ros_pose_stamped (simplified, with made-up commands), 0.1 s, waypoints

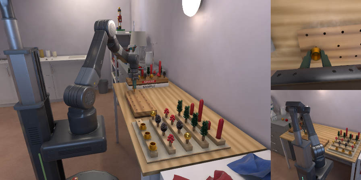R 438 442 104, 0 0 -100, 1 -100 0, 29. Base. Camera 163 -826 550, 20 92 -35, 97 -22 -1
pose: {position: {x: 0.4383, y: 0.4419, z: 0.1039}, orientation: {x: 1.000, y: 0.004, z: 0.000, w: 0.001}}
gripper: {position: 0.0291}
base: {forward: 0.0000, left: 0.0000, turn_left: 0.000}

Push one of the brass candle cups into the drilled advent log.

pose: {position: {x: 0.4383, y: 0.4419, z: 0.0789}, orientation: {x: 1.000, y: 0.000, z: 0.000, w: 0.001}}
gripper: {position: 0.0263}
base: {forward: 0.0001, left: -0.0002, turn_left: 0.000}
